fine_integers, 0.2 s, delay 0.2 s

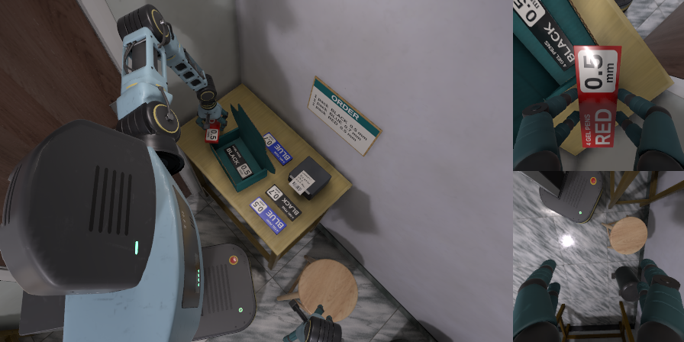R 354 -199 171, 0 0 -100, 88 48 0, 112, tips 19 -66 131, 19 66 131, -19 66 131, -19 -66 131. L 169 555 114, -1 0 -100, -97 24 1, 47, tips 19 31 131, 19 -33 131, -19 -33 131, -19 31 131. Base. Camera 225 -112 1161, 7 39 -92, 98 -18 0
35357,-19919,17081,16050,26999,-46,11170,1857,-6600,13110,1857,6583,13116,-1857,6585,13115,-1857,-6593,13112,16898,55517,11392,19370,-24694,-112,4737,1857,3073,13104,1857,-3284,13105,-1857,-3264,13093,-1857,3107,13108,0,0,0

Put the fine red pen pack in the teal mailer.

35357,-19894,17106,16049,27003,-27,11170,1857,-6583,13117,1857,6567,13123,-1857,6567,13123,-1857,-6567,13123,20110,47257,11447,23600,-20756,15,3243,1857,2651,13071,1857,-2428,12962,-1857,-2393,12941,-1857,2265,12937,7,-4,-3
